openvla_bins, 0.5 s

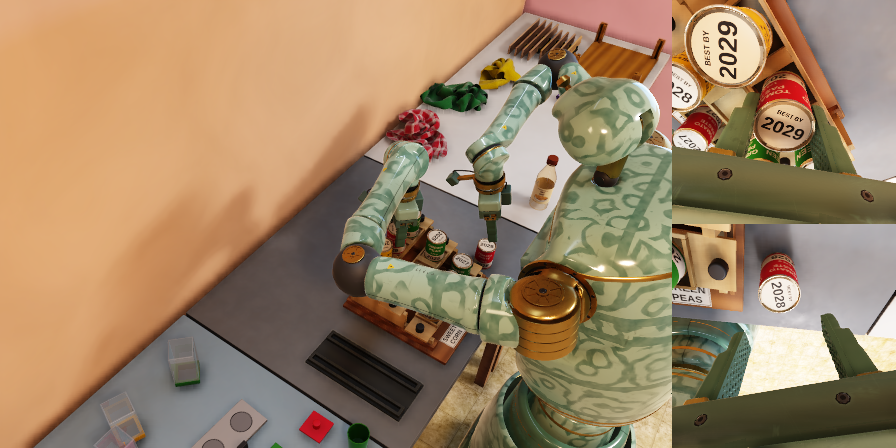R 371 5 1459, 22 74 64, 22 -67 70, 65. L 138 22 1394, -2 72 70, -17 -69 71, 44. Base. Camera 1142, 2 -72 -70

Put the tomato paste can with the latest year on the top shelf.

128 128 128 128 128 128 150 128 128 129 128 128 128 127 128 128 128
